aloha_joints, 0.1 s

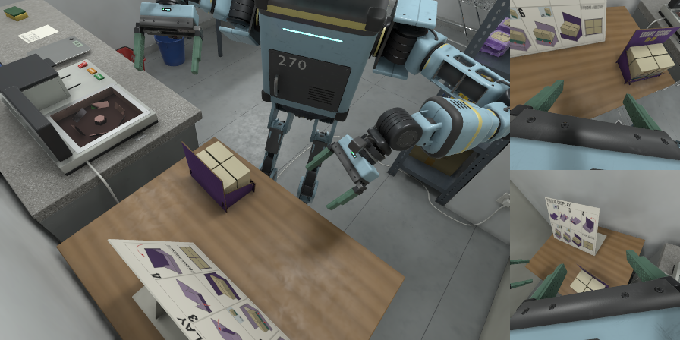R joints 146 64 -98 124 -97 67 50, 485 -240 1285, 75 22 -62, 28 -96 -1, 110. L joints 101 57 -85 119 -101 48 12, 500 146 1071, 43 -55 -71, -79 -61 0, 110. Torso joints 482. Base. Camera 942 124 1644, -58 -20 -79, -36 93 3
[1.759, 1.001, -1.480, 2.074, -1.754, 0.846, 0.216, 1.00, 2.544, 1.109, -1.718, 2.159, -1.694, 1.165, 0.869, 1.00, 0.482, 0.000, 0.000, 0.000]

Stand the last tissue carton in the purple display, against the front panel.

[1.758, 1.001, -1.480, 2.074, -1.754, 0.845, 0.216, 1.00, 2.553, 1.284, -1.679, 2.197, -1.561, 1.157, 0.633, 1.00, 0.483, 0.000, 0.000, 0.000]
